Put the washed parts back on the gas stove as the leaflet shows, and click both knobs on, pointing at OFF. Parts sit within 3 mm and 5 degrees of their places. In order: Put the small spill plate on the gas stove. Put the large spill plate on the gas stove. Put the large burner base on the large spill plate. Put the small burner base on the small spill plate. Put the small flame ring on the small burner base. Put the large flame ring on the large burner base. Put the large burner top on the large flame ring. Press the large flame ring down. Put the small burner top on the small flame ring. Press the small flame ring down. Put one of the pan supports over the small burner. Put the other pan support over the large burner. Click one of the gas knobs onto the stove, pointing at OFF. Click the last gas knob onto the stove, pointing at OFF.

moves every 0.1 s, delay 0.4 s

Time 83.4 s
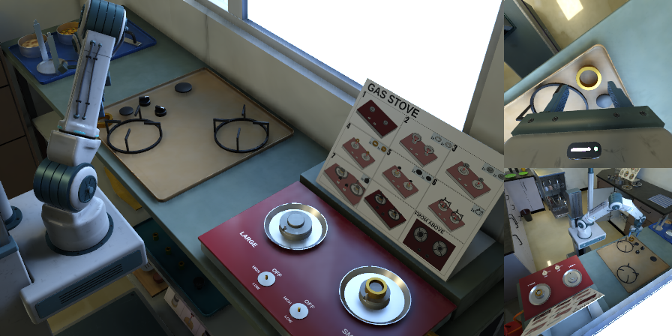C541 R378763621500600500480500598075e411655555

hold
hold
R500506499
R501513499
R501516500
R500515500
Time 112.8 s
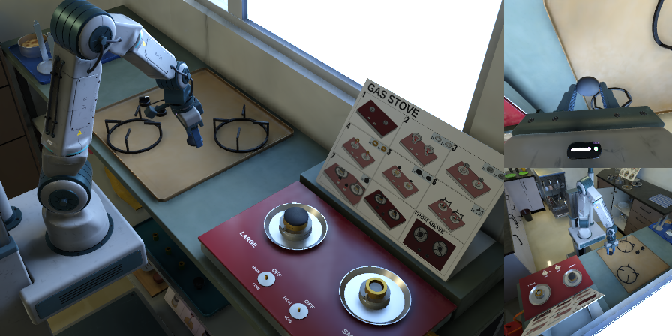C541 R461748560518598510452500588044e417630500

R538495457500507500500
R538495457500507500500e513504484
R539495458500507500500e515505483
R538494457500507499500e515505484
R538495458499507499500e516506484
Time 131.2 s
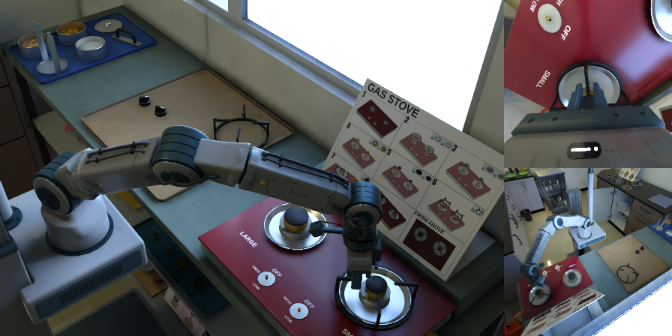C541 R555748441507600500511500599021e466672455

hold
hold
R500501500
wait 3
R499488502
R497478507500499500500
R490476521500494500500
R483483536500489500500e484474508
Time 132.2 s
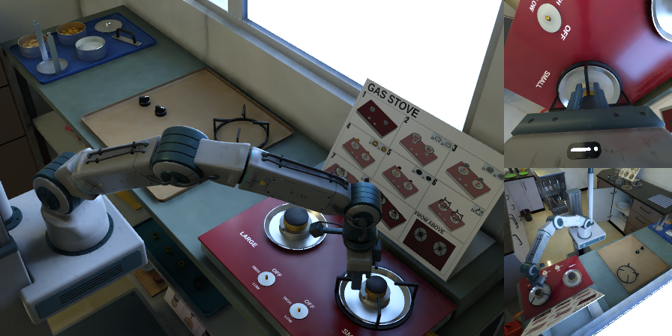C541 R555748441507600500511500599021e466672455

R480492546500486501500e483474510
R478500549500485501500e485477512
R478505551500485501500e487479514
R477505551500485501500e488482514
R478504551500485501500e490485514
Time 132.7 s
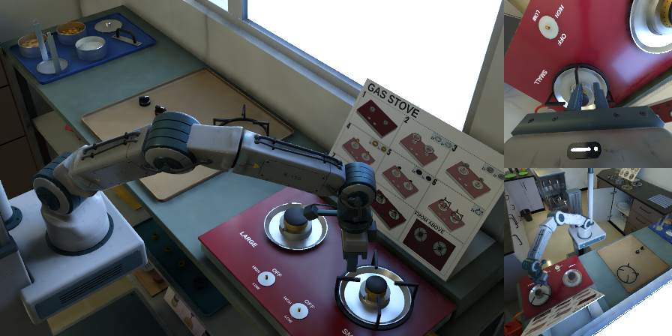C541 R551740450507600500503500600021e461664458

R478504550500485501500
R478504550500485501500
R477504551500485501500
R477505550500485501500
R478504550500485500500
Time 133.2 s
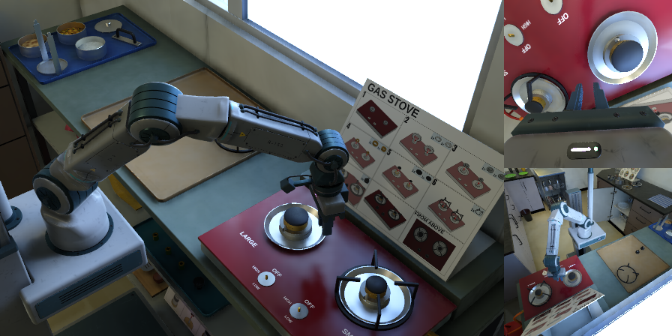C541 R538742479505600501473500596021e454652467

R478504550500485500500
R478504550500485501500e500498514
R477505550500485501500e502500514
R478505550500485501500e503500516
R477504551500485501500e503500519
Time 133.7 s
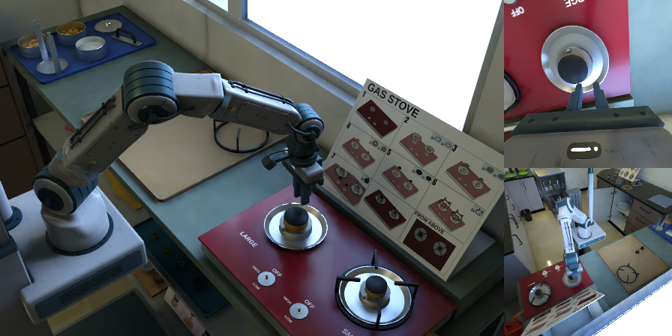C541 R526744506504600502447501585021e451647476

R478504550500485501500e504502520
R478505549500485500500e505503521
R477505550500485500500e506505522
R477505550499485500500e507506523
R478504550499485501500
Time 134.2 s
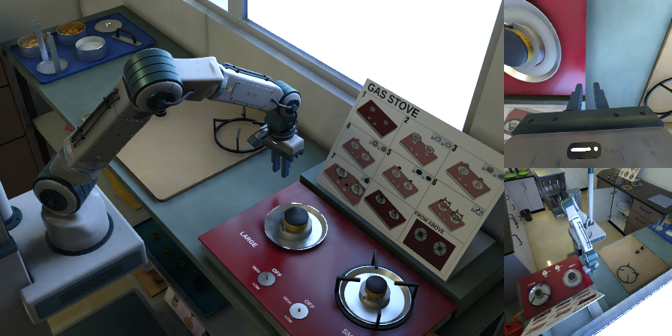C541 R516747530502600502428500569021e452647483

R478504550500485501500
R478505550500485500500
R478505550500485500500
R478505550499485500500
R478505548499486500500
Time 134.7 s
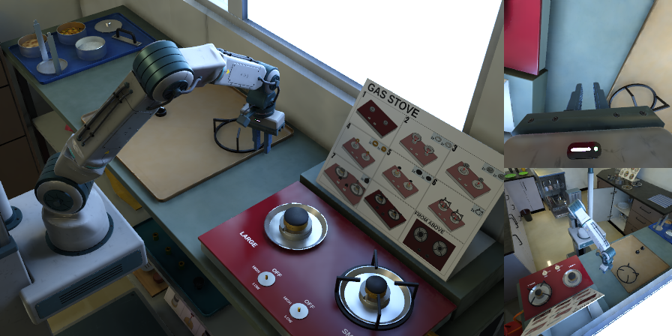C541 R503749559500600501410500544021e456651498

R480506545500487500500e506516528
R486510531500491500500
R493514516500495500500
R497510506
hold
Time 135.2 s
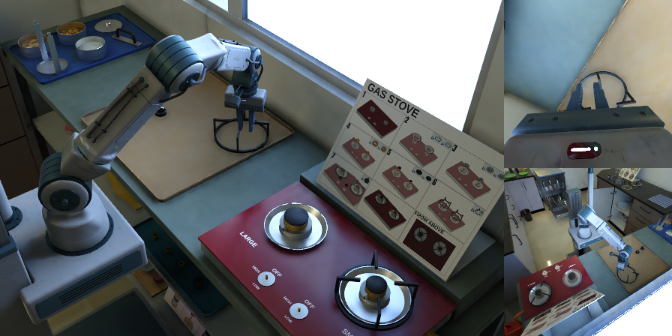C541 R492752583500600500402500521021e458656512

hold
hold
hold
R500505500
R500511500500499500500
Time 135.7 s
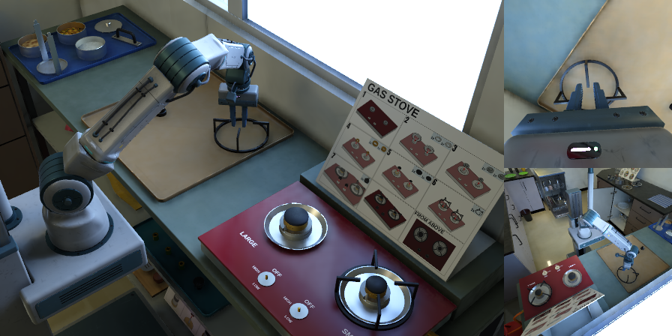C541 R488756592500600500401500512021e460661518

R500514500
R499513500
R499511500
R500509500
R500505500
R500502500
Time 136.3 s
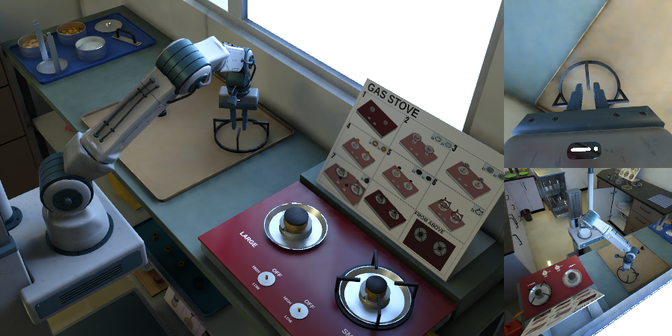C541 R489760592500600500401500511021e461663519

R500501500
R500501500500500500480
R500500500
hold
hold
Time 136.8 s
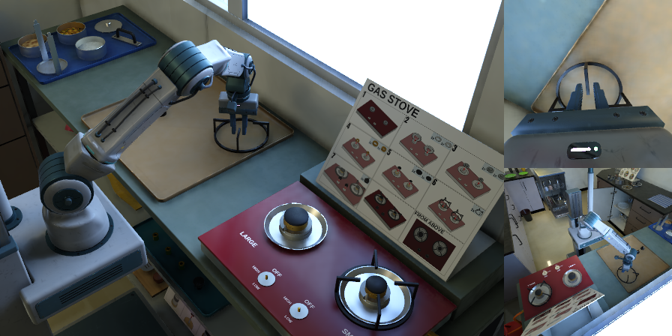C541 R488764592500600500401500511021e462664520

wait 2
R501489496
R501478490
R503474475501500500500
R504477460e492477464
R506480450e490477459
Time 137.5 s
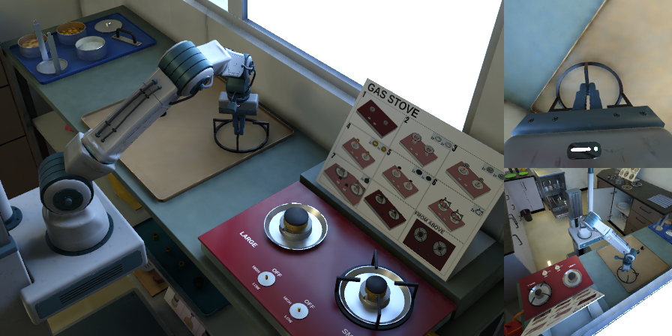C541 R488764592500600499401500511006e462664519

R506482447e487477460
R506484447e484479462
R506485447e482480463
R507485447
R509484448
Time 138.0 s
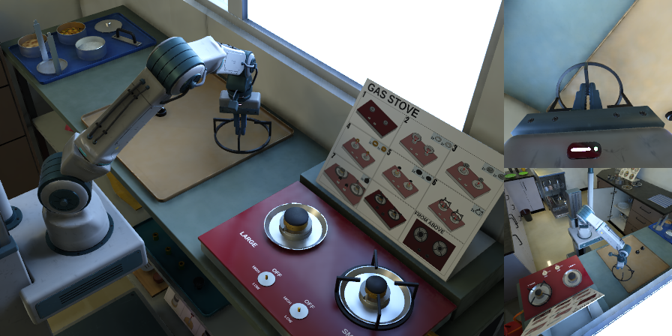C541 R490753574500600500401500511006e456652502

R511484448
R513484449
R514484450
R517484450e485494474
R519484450e488497475
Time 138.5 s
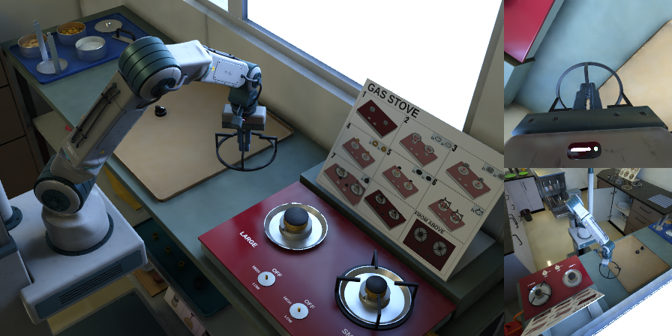C541 R493746549500600500401500511006e448644487

R521485451
R522485453
R524484454
R526484453
R526485453
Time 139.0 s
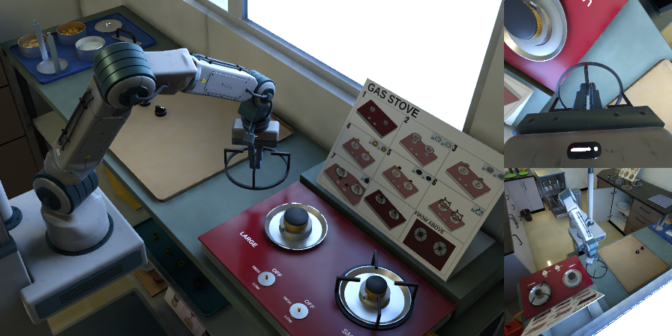C541 R501738522500600499401500511006e439640474

R526488454e505510479
R525493456
R522508463
R517523472500501499500
R509527485
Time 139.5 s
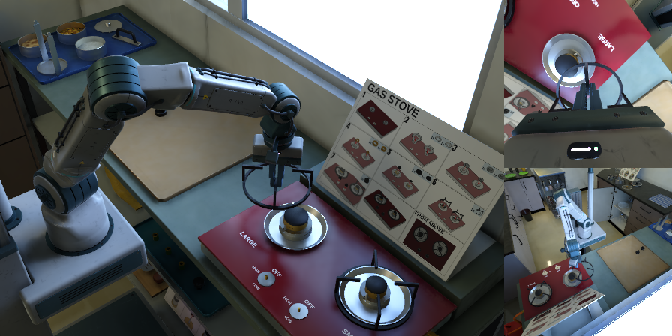C541 R514730497499600500401500511006e438642465

R503522495
R500512500501500500500
hold
hold
hold
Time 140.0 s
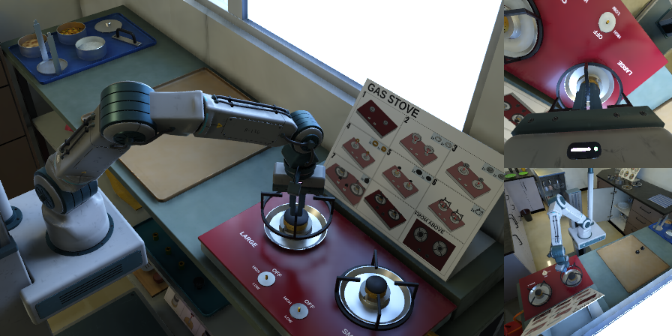C541 R524736479500600499401500512006e444649456

hold
hold
R499503501
R499508502
R499512502
R500513501
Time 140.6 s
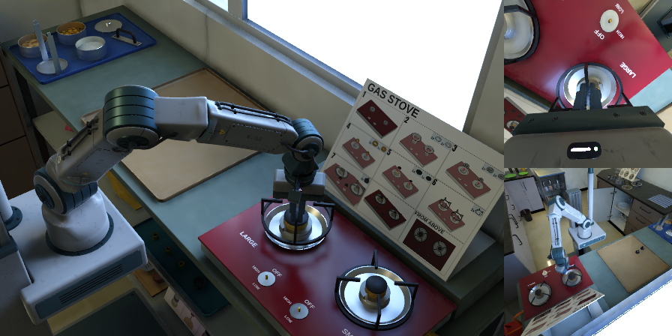C541 R524739479500600500401500512006e445650456

R500512500
R500510500
R499507501
R499506501
R500503500
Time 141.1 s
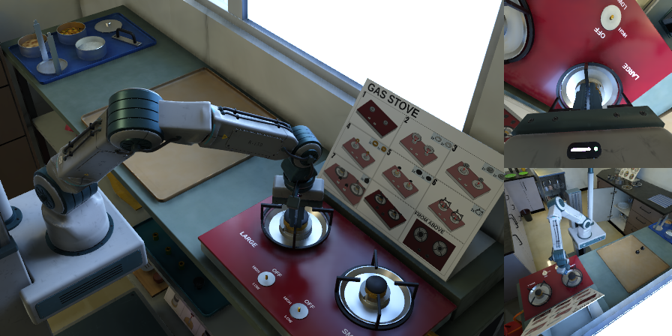C541 R524745479500600500401500512006e447651456

R500500500501500500500
hold
hold
R500500500500500500515
hold
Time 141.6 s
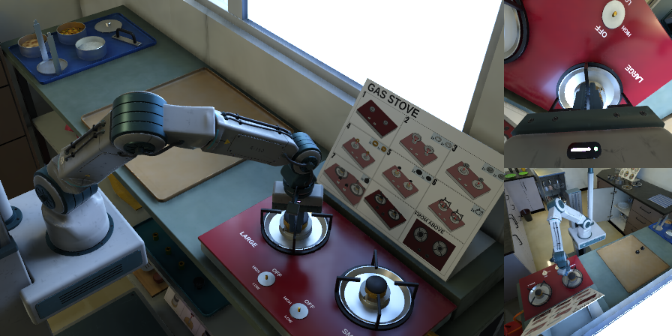C541 R524749479500600500401500511006e448653455

hold
hold
hold
hold
R498488502e495496499
R495477507500502500500e490491503
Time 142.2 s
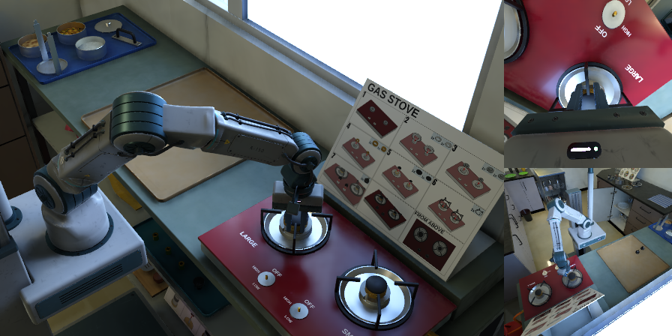C541 R524749479500600500401500511021e448653455

R486477521500508500500e486484512
R476486536500513500500
R471496545500516500500
R469503547500517500500
R469506547500517500500
R468506548500517500500
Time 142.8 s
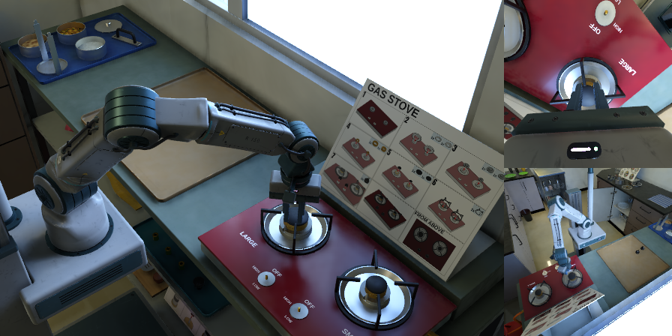C541 R521742483500600500401500517021e445649457

R468506548500517501500e493491524
R468507547500517501500e495493522
R469507547501517500500
R468506548501517500500
R468506548500517500500
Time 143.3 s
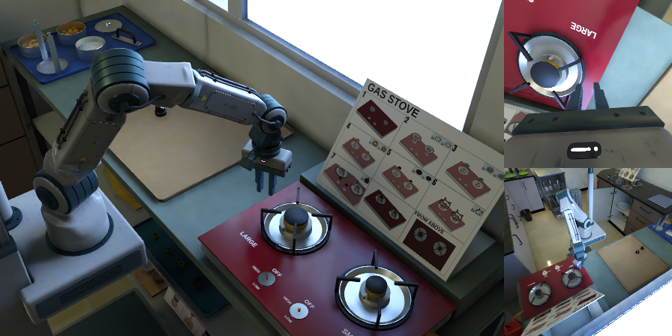C541 R505743508501600500411501545021e438640472

R468507548500517501500
R468507547500517501500
R469506547500517500500e501501524
R469506547500517500500
R468507547501517500500
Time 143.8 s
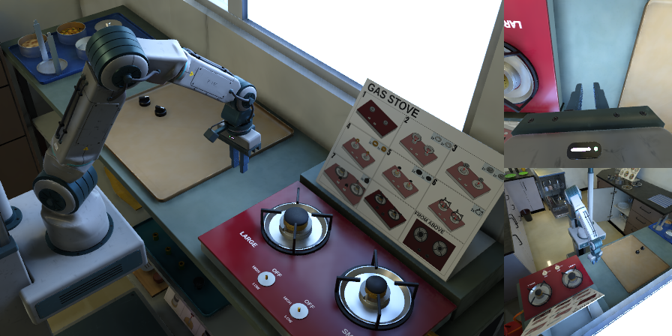C541 R488746533501600500429501571021e436637486

R468507548501517500500
R469507548500517500503
R469507548500517500500
R468507547500517500500e501509532
R468506547500517500500
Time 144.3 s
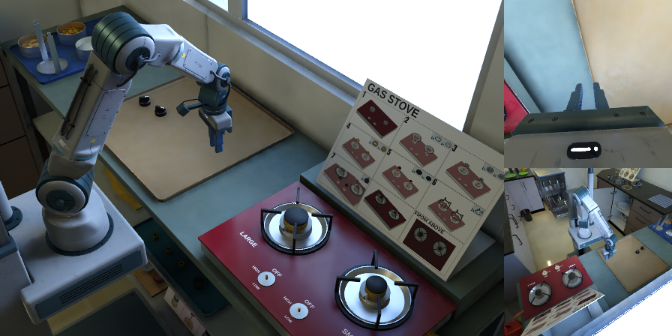C541 R472750559500600500455500589021e436637500

R469507547501517500500
R468507547501517500500
R468507547500517500500
R469507547500517500500
R469507547500517500500e492517536
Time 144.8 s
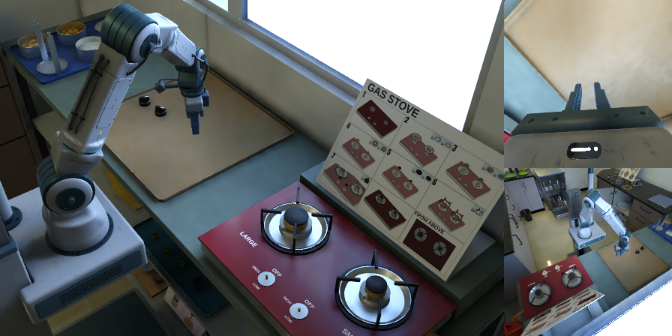C541 R453754587500600499487501599024e435643522

R468507547501517500500e490519535
R469507547501517500500e487520536
R469507546500517500500e484522536
R471507542500516500500
R480512530501511500500
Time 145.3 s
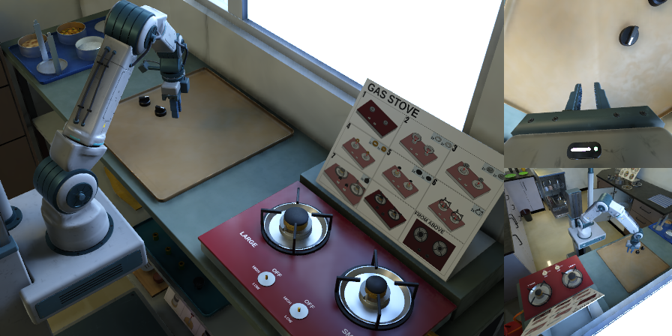C541 R438757610500600499515501599024e432649538

R489515517501506500500
R497510506
R499504501
hold
hold
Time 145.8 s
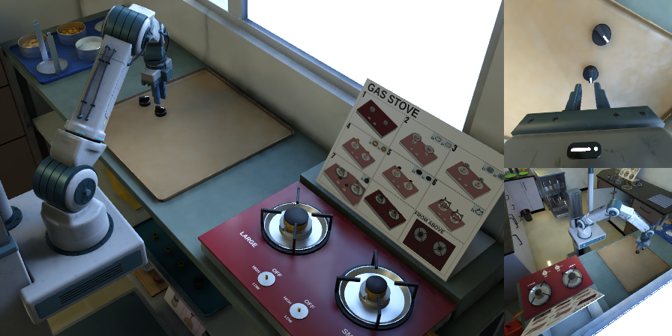C541 R423762632500600500542501591024e424660556

hold
hold
hold
R501499500
hold
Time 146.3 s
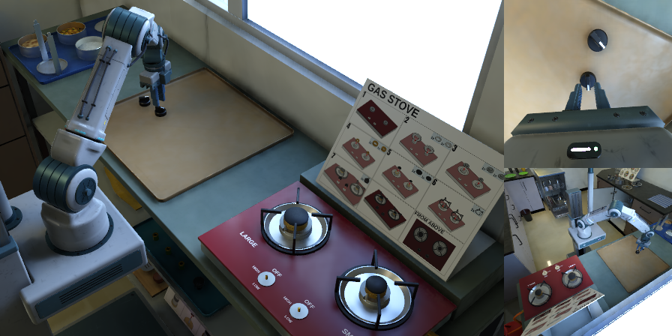C541 R423765633500600500544500590024e424662558

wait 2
R500505500500501500500
R500511499500502500500
R500514499
R500513499500501500500
R500511500
R500508500
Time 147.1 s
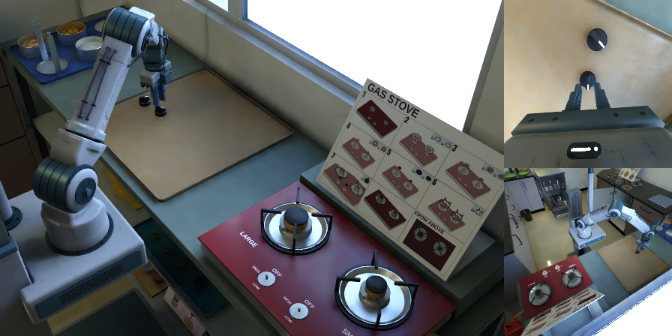C541 R423765634500600500544500590024e424663558

R500505500
hold
R500501500
R500500500500500500477
hold
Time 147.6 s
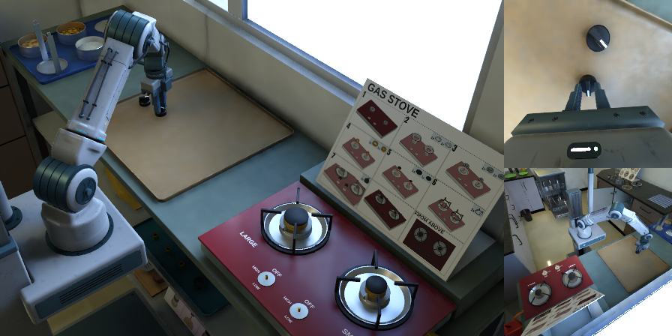C541 R423771633500600500546500589024e424665560

hold
hold
hold
hold
R502489496
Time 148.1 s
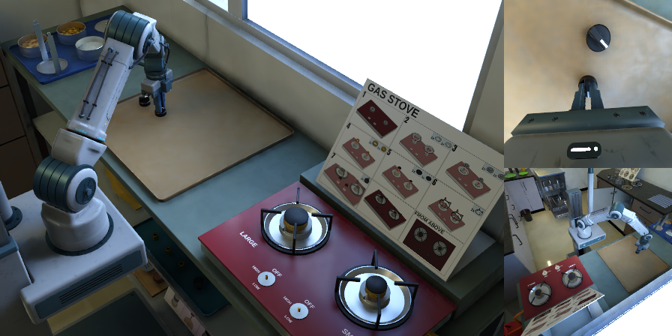C541 R423772633500600500546500589009e424665560

R505479489500498500500
R512478473500495500500e509477475
R520486458500492500500
R525491450500491500500
R524492448500491500500
R524493448499491500500
R525494448499490500500
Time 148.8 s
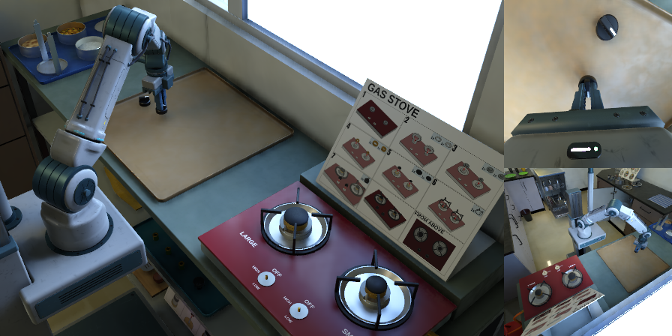C541 R426765626500600500542500591009e425660554

R525494448499490500500e509482461
R524493448500491500500
R524493448500491501500
R524493448500491501500
R525494448499491500500
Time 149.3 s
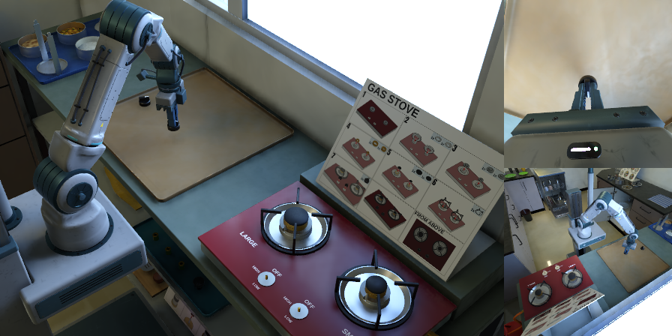C541 R439762598500600500525500597009e430646535

R525494448499490500500
R525494448500490500500
R525493448500491500500
R524493448500491500500e493492470
R524494449499490500500e493493472
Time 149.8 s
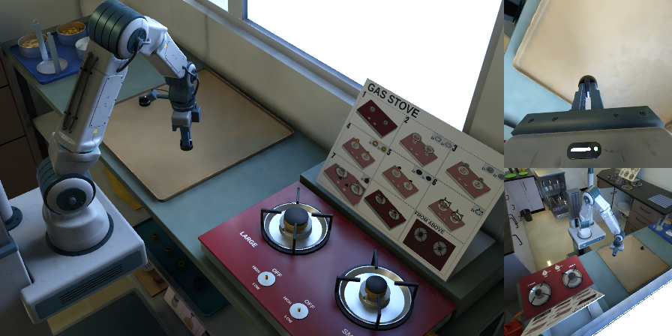C541 R452758570500600500508500600009e431638514

R525494448499490500500e492494475
R525494448500490500500e491495477
R524493448500490500500e492496479
R524494448499490499500e494498480
R525494448499491499500
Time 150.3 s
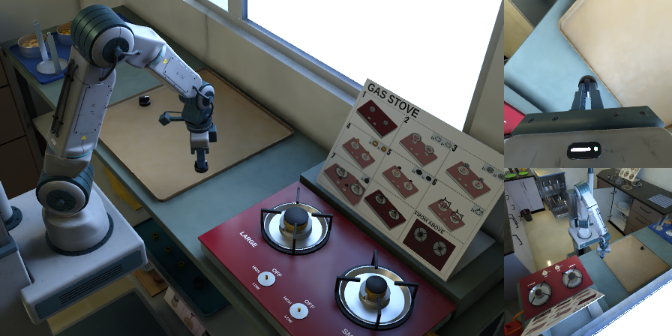C541 R465755542500600500490500600009e427633498

R525494448500491500500
R525493448500490500500
R524494448499490500500
R525494448499491500500
R525495448500491500500
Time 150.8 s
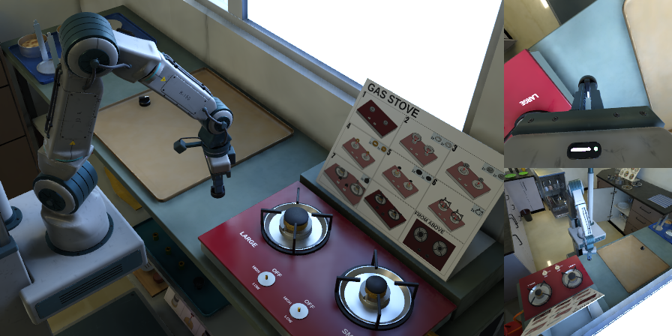C541 R478752514500600500473500596009e423631486

R525494448500490499500
R524494448500490499500
R524494448499490500500e509509474
R524494448499491500500e510511472
R524494449500491500500
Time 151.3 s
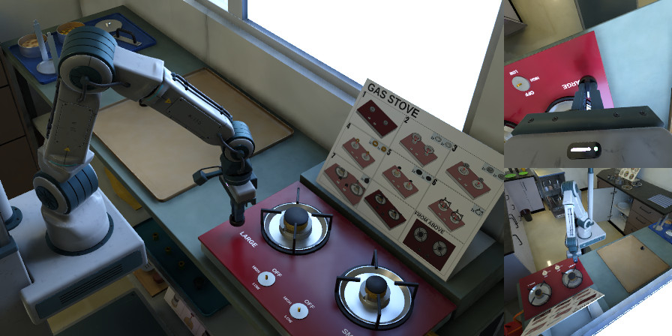C541 R491749487500600500457499590009e425633476

R522496453500491500500
R516504466500494500500
R509511481499497499500
R504509493
hold
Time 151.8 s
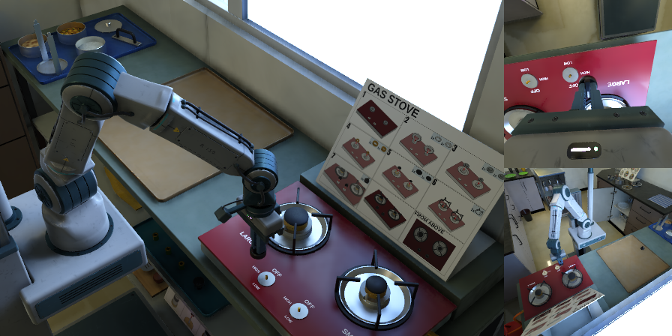C541 R503745459500600500442499581009e430638462

R500500500500500500500
hold
hold
R500503501
R501506501
R501509501
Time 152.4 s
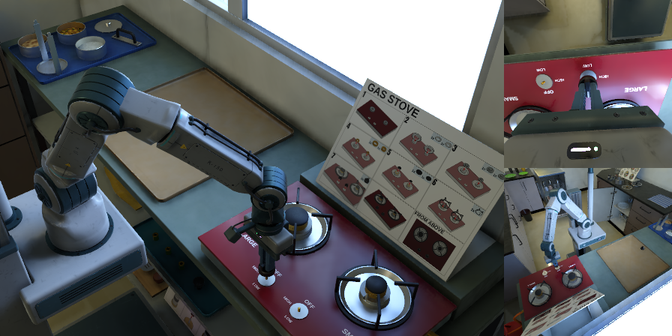C541 R507748452500600500438500578009e433642457

R500511500
R500511500
R500510500
R500508501
R500508500
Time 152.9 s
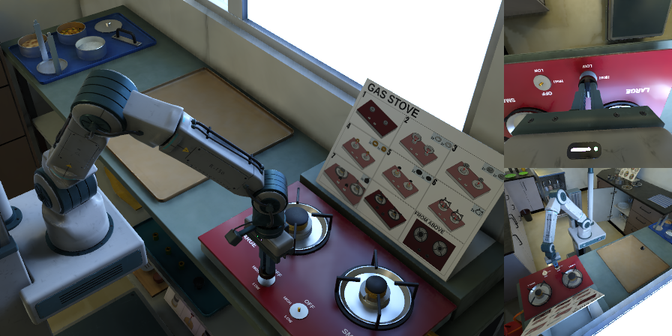C541 R507751452500600500438500578009e435643456

hold
hold
hold
hold
R500505500
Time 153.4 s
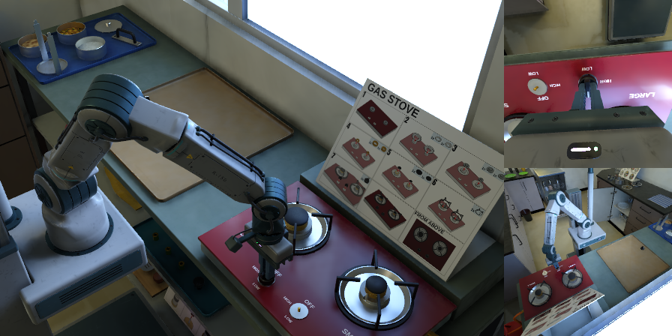C541 R507756452500600500438500578009e437645455

R500510500
R500514500
R500517500
R500518500
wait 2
R500511500
R500505500
